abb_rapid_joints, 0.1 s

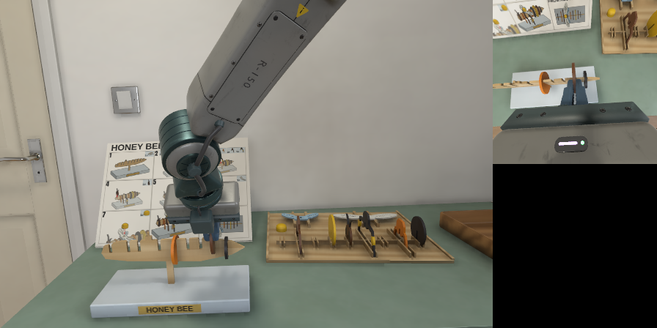R joints -24 34 25 106 103 -38 104, 562 332 134, 61 -1 -79, -1 -100 0, 4. Torso joints 487. Base. Camera 45 264 355, 98 0 -18, -1 -100 -4
MoveAbsJ [-23.5,33.7,24.6,105.8,103.3,-38.4,103.5], vmax, fine, tool0;
g_MoveTo 3.8;
Set_torso [487.3];
Set_base [0.0,0.0,0.0];

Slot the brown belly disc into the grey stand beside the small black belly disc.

MoveAbsJ [-24.6,35.3,23.2,106.4,100.0,-37.6,107.2], vmax, fine, tool0;
g_MoveTo 0.0;
Set_base [0.1,0.0,0.0];
